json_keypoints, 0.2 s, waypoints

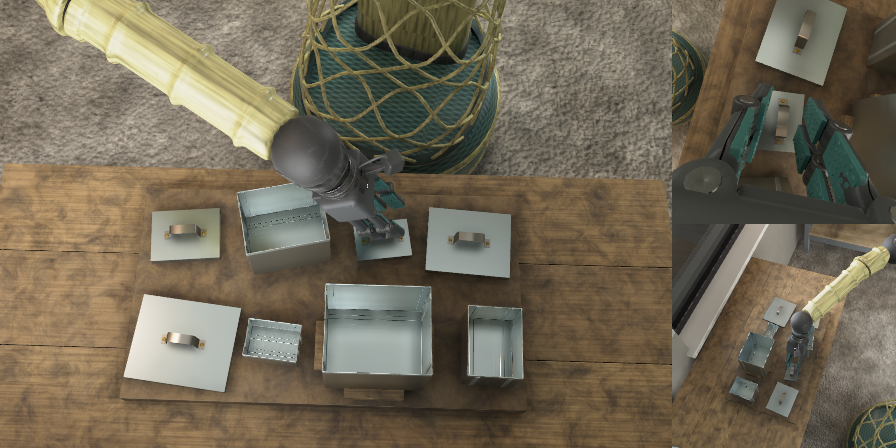R 652 141 123, -14 44 -89, 96 29 -1, 34. Camera 1066 220 1162, -34 -13 -93, -33 94 -1
{"arm": {"points": [668.3, 88.6, 229.7, 626.4, 133.1, 123.0, 677.7, 148.5, 122.7]}}

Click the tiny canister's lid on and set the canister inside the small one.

{"arm": {"points": [673.7, 98.0, 227.6, 629.4, 131.3, 117.9, 678.7, 152.4, 117.5]}}
